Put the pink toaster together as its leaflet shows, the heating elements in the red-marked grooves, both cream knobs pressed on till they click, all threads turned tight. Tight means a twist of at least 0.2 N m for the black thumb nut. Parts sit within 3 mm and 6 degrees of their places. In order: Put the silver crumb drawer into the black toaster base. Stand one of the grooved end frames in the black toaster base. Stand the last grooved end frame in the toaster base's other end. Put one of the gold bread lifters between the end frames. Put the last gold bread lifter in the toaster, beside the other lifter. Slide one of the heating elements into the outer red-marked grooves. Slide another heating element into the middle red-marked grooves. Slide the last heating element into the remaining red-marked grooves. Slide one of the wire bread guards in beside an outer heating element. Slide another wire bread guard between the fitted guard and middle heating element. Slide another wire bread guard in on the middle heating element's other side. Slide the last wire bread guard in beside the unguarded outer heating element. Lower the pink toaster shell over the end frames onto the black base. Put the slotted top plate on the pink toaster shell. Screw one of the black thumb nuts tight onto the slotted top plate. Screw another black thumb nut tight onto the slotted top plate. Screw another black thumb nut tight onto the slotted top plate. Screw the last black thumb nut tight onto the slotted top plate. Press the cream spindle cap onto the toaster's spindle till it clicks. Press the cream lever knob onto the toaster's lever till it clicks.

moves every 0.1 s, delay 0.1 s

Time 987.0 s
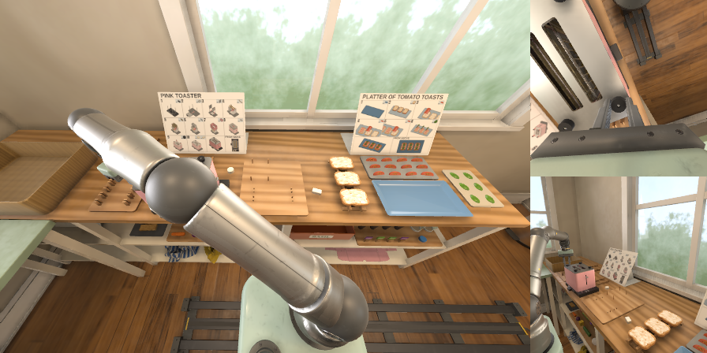C550 R391619341500600500464500407025e463554287

R501499500500490500510
R501499500500479500508
R500500500500464500500
R499501500500451499500
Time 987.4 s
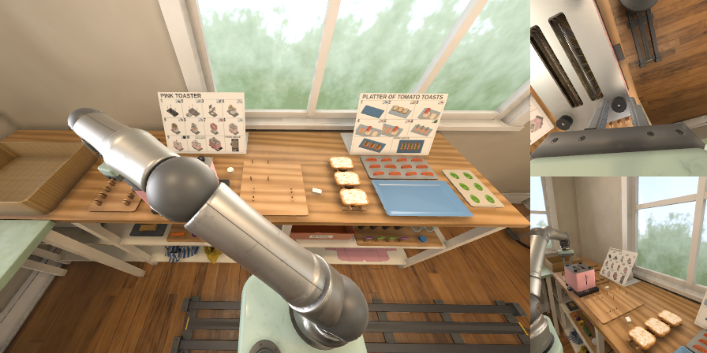C550 R391619341500600500485500401033e464554288

R500500500500446500500
R500500500500446500500
R500500500500445500500
R500501500500445500500
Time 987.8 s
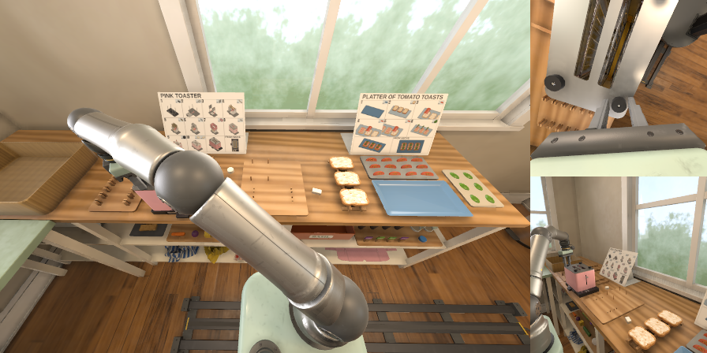C550 R391619341500600501562500421033e466554291

R501500500499446500500
R500499499499446499500
R499500500500446499500
R500500500500445500500
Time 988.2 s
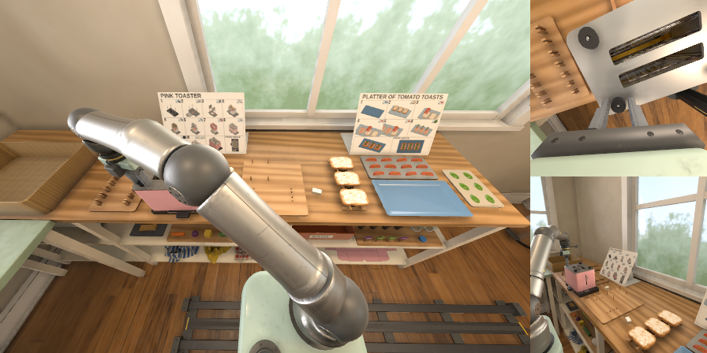C550 R391619341501600500600499493033e468554295

R500500500500445500500
R500500500500446500500
R500501500499446500500
R501500501499445500500
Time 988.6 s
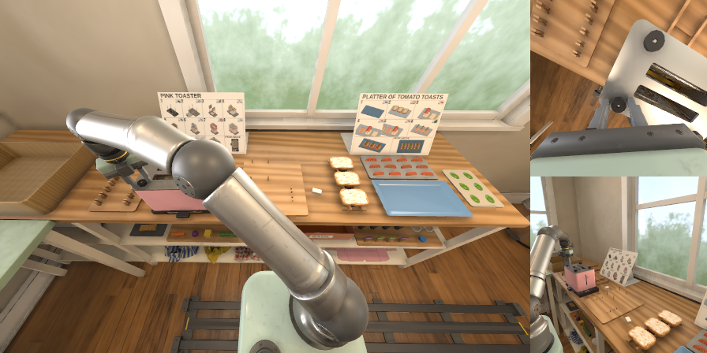C550 R391619341500600501572499569033e471554298

R500500500500445500500
R500500499500446500500
R500500500500446499500
R500500500500446500500
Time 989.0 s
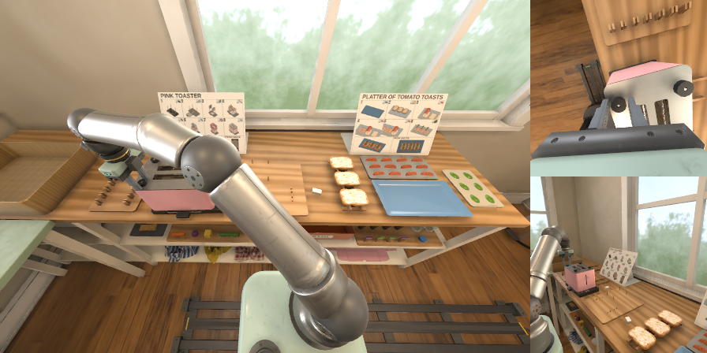C550 R391619341500600500497500600033e472555302

R500500500500446500500
R500500500500445500500
R499500500500445500500e504506511
R500500500500446500500
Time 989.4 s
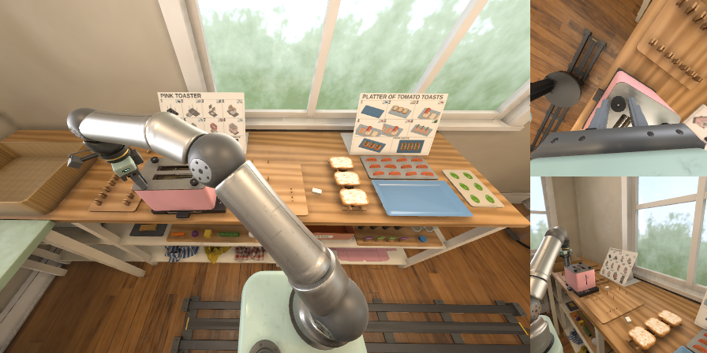C550 R391619341500600500424500565033e474557306

R501500500500446500500
R500500500500447499500
R500500500500459500500
R500500500500473500500
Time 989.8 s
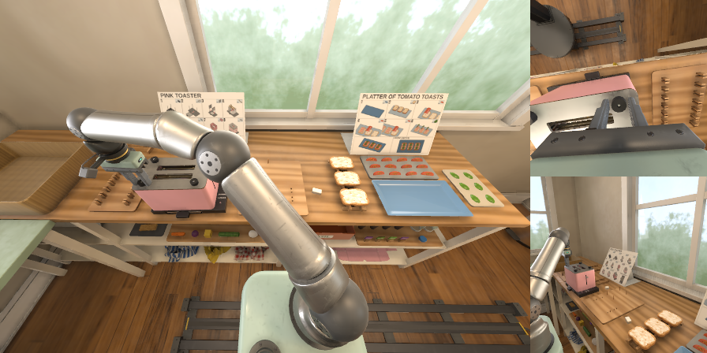C550 R391619341501600501400501491033e476558309

R500500500500487500500
R499501500500496500500
hold
hold
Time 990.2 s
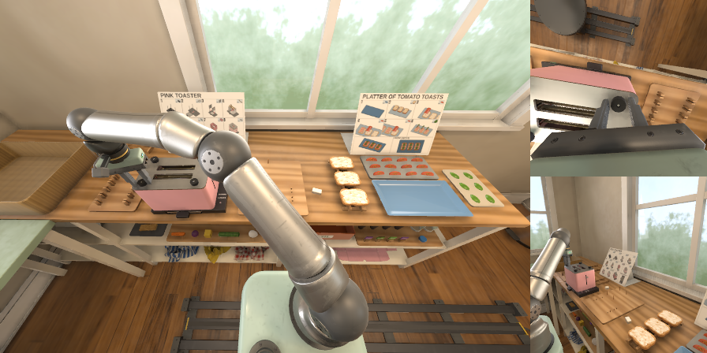C550 R391619341500600501404500473033e476558309

R500500500500510500485
R500500500500521500500
R500500499500535500500
R500500500500548500500
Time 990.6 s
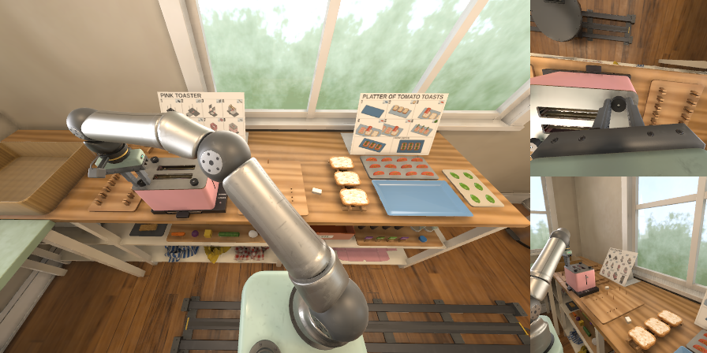C550 R391619341500600501400500495026e475558308

R500500500500554500500
R500499500500555500500
R499499500500555500490
R499499500501554500500
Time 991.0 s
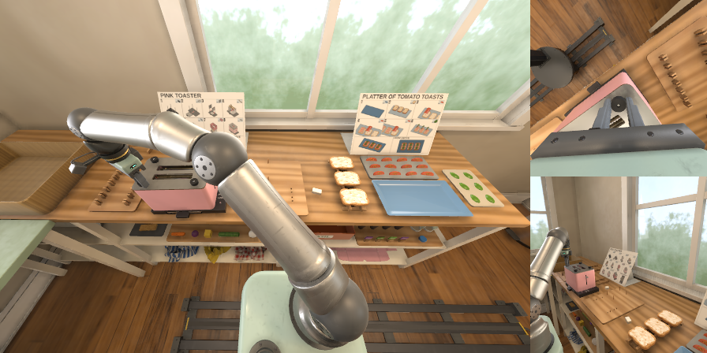C550 R391619341501600500428500570026e473556305

R499499500501554500500
R499499500501554500500
R499499500501555501500
R499499501501555501500
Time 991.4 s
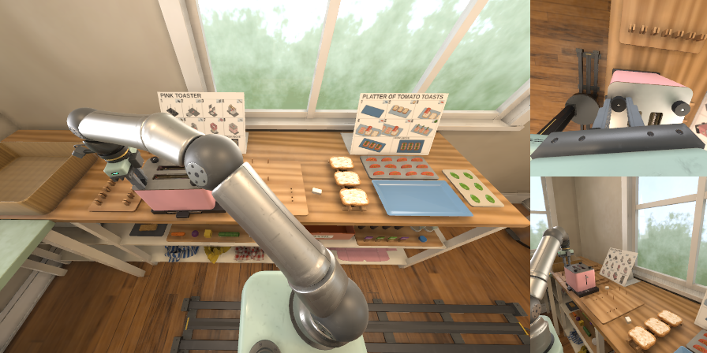C550 R391619340501600500503500600026e472555301

R499499501501554500500
R499499501501554500500
R499499501501555500500
R499499501501555500500
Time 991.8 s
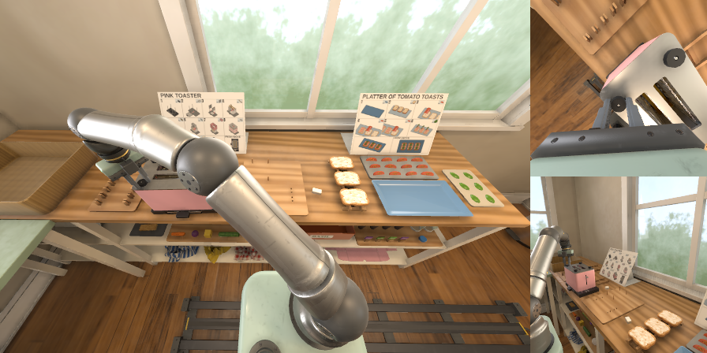C550 R391619340500600499576500565026e470554298

R499499502501554500500
R499499502501554500500
R500499502501555499500
R500499502501555499500
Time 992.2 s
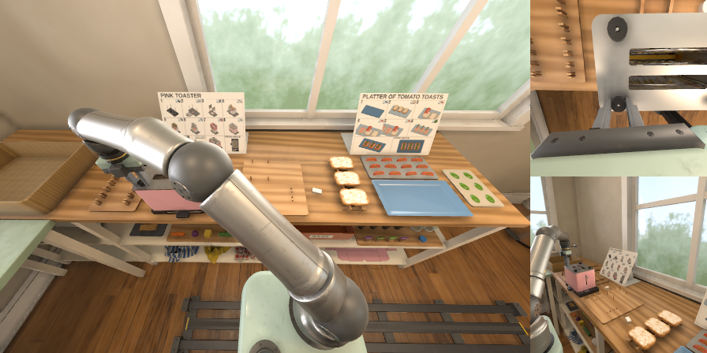C550 R391619340500600499599500487026e468554294

R500499502501555499500
R500499502501554499500
R500499502501554499500
R501499501501555499500
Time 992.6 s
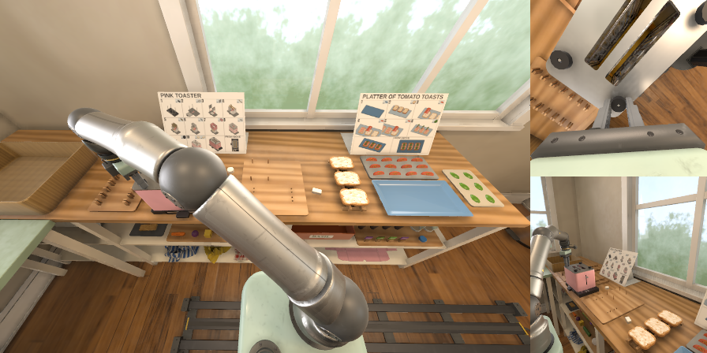C550 R391619340500600500557500418026e466554291

R501499501501555499500
R501499501501552500500
R501499501501541500500
R501499501501527500500
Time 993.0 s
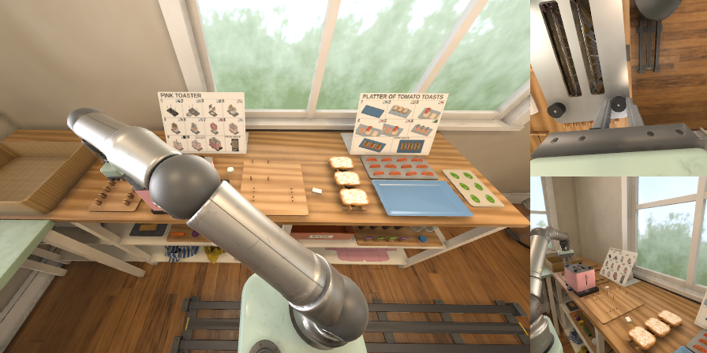C550 R391619340500600500481500402026e464554287

R501499501501513500500
hold
hold
R501499500500484499510
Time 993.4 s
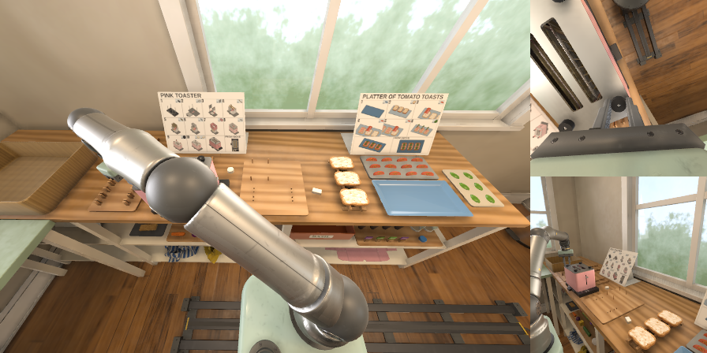C550 R391619341500600500464500407026e464554287

R501499500500467499507
R500499500500456500500
R500500500500449500500
R500500500500446500500
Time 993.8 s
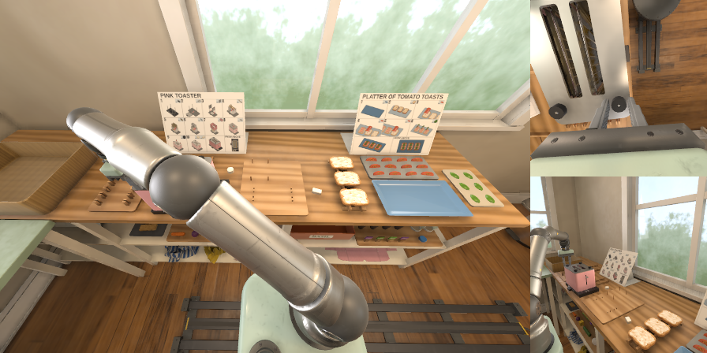C550 R391619341500600500516500401033e465554290

R500500500500446500500
R500500500500446500500
R500500500500445500500
R500500500499445500500
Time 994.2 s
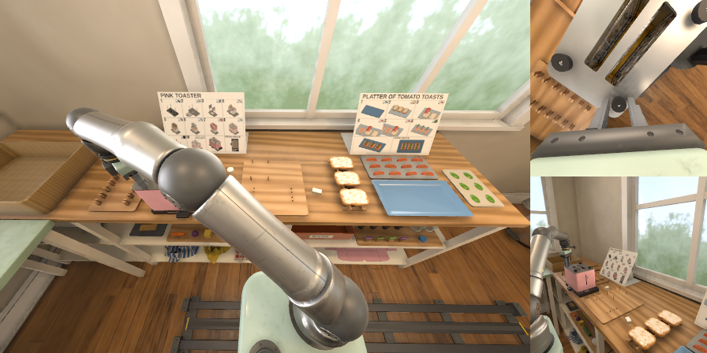C550 R391619341500600501584500445033e467553293

R500501500499446500500
R500501500500446500500
R500500500500446500500
R500500500500445499500
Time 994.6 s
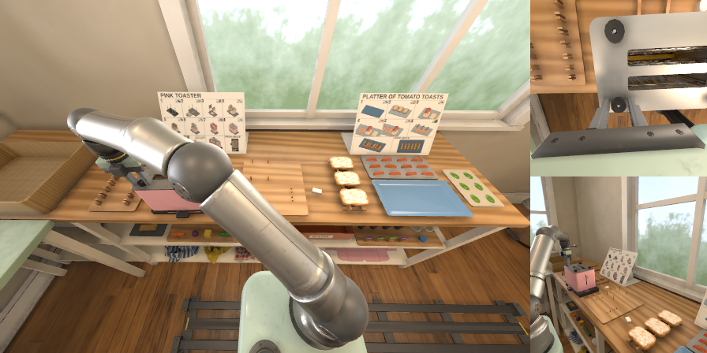C550 R391619341500600500597500526033e470554296

R500500500500445499500
R500500500500446500500
R500500500499446500500
R500500500499445500500
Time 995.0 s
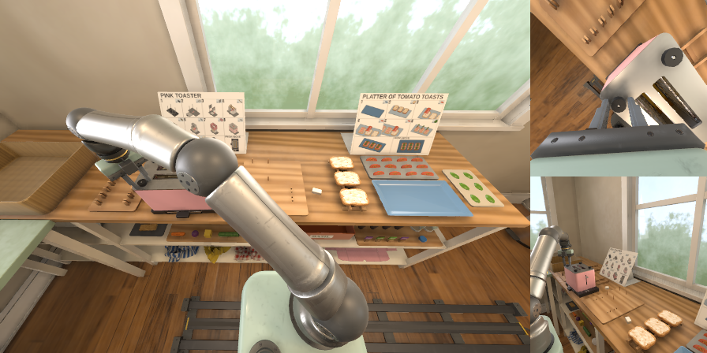C550 R391619341500600500546500589033e471555300

R500500500500445500500
R501500500500446500500
R500500500500446500500
R500500500500446500500
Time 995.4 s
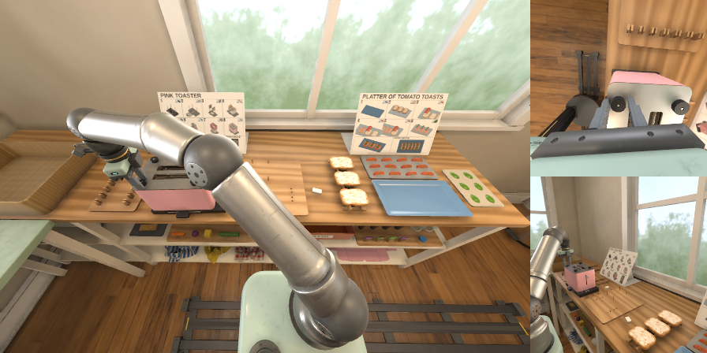C550 R391619341500600500465500594033e473555303

R500500500500446500500
R500500500500445500500
R500500500500447500500
R500500500500453500500
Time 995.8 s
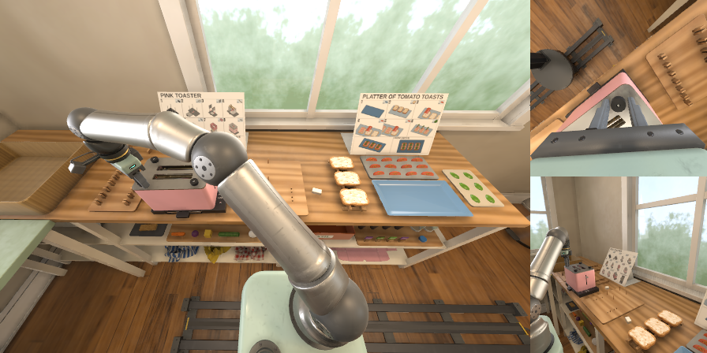C550 R391619341500600500407500537033e475557307

R500500500500462500500
R500500500500478500500
hold
hold
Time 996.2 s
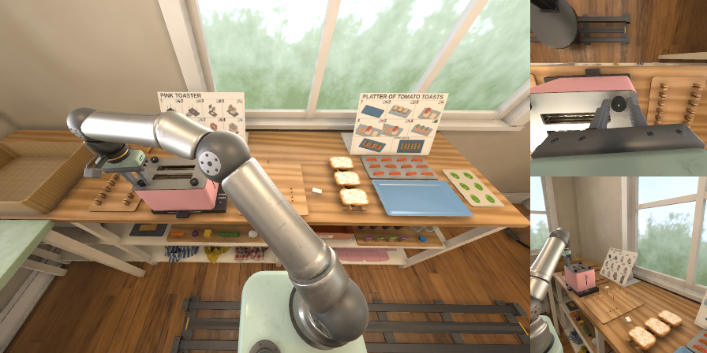C550 R391619341500600500400500491033e475558308

hold
R500500500500512500485
R500500500500526500500
R500500500500540500500
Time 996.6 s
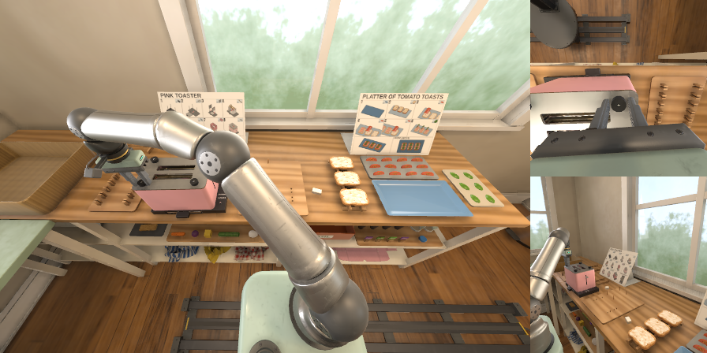C550 R391619341500600500400500504025e475557307

R500500500500550500500e497498496
R500500500500554500500
R500500500500555500490
R499500500500554500500
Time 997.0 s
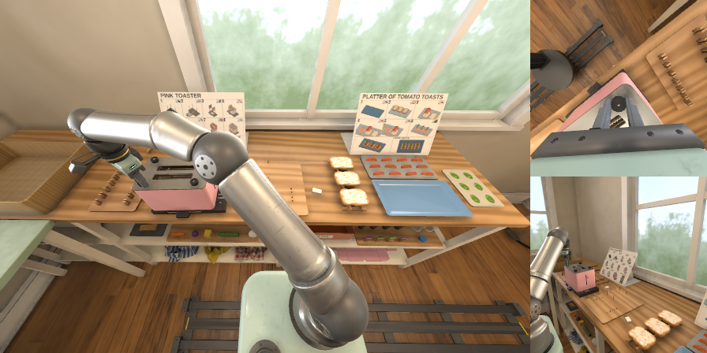C550 R391619341500600500430500572025e474556305

R499500500500554500500
R499500500500555500500
R499500501500555500500
R499500501500555500500
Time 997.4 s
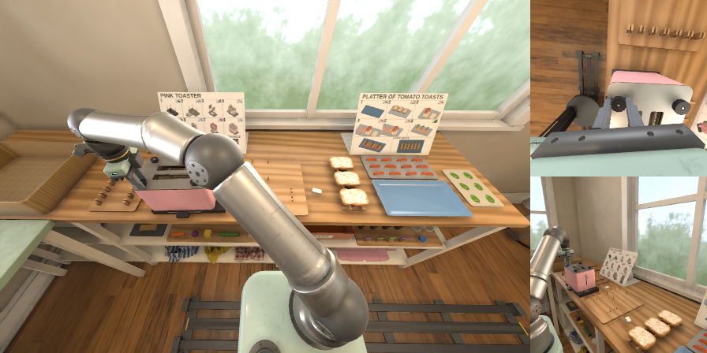C550 R391619341500600500506500600025e472555301

R499500501501555500500
R499500501501554500500
R499500501501554500500
R499500501501554500500
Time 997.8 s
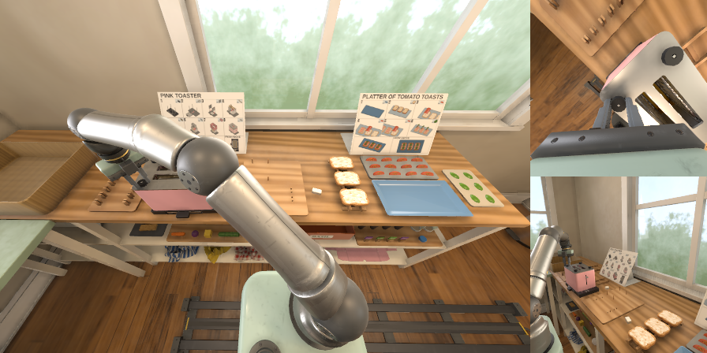C550 R391619340500600500578500562025e470554298

R500499501501555500500
R500499501501555500500
R500499501500555500500
R500499501500554500500
